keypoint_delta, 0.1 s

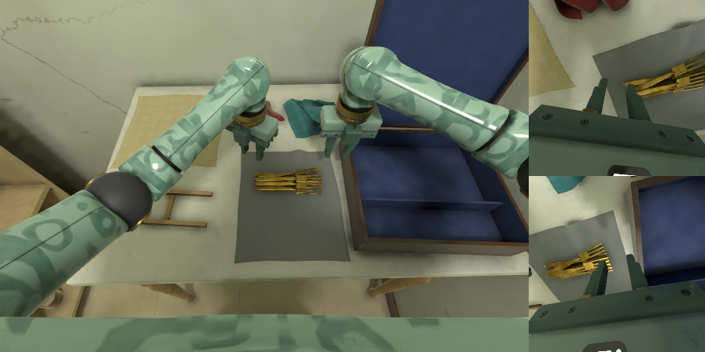R 170 473 362, 0 100 -1, 100 0 -1, 32. L -30 499 382, -1 100 0, 87 1 -50, 32. Base. Head 0 58. Camera 565, 0 85 53, 100 0 0

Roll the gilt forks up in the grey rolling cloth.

R492513513501500501501500501 L498504508503501507497500495 B500500500
